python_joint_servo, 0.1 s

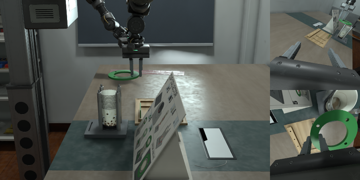R joints 90 28 -112 123 -71 -12 95, 409 -194 226, 1 0 -100, -100 5 -1, 24. L joints 54 74 -110 101 16 33 -127, 426 324 214, 39 -86 -31, -91 -42 2, 88. Torso joints 865. Base. Camera 352 -1556 625, 4 94 -33, 100 -4 -1
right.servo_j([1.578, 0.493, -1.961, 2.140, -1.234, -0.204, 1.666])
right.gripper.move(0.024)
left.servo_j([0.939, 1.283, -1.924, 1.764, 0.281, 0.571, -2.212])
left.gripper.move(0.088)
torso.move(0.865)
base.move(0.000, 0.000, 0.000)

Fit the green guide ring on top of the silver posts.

right.servo_j([1.567, 0.608, -2.004, 2.264, -1.228, -0.274, 1.664])
right.gripper.move(0.000)
left.servo_j([0.937, 1.281, -1.924, 1.761, 0.284, 0.571, -2.213])
torso.move(0.866)
